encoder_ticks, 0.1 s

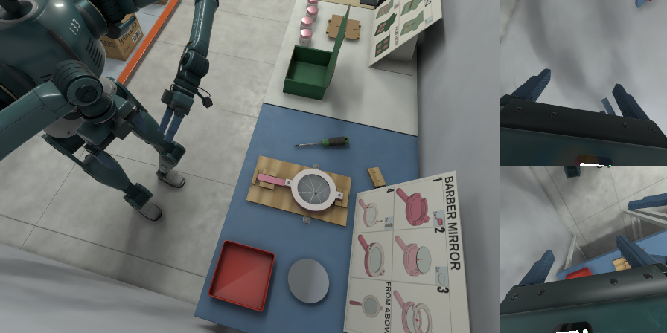R joints 115 37 -92 107 -67 96 -108, 399 -121 297, 0 0 -100, 0 100 0, 110. L joints 104 43 -112 113 -35 26 -105, 409 -14 222, -2 -86 -51, 70 -38 61, 110. Torso joints 401. Base. Camera 826 -273 856, -21 40 -89, 87 49 1
3352,2464,1005,3267,1283,3146,815,110,3229,2534,774,3335,1649,2346,854,110,401,0,0,2048

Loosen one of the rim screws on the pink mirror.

3352,2464,1005,3267,1283,3146,815,110,3229,2502,760,3317,1515,2477,694,110,401,0,0,2048
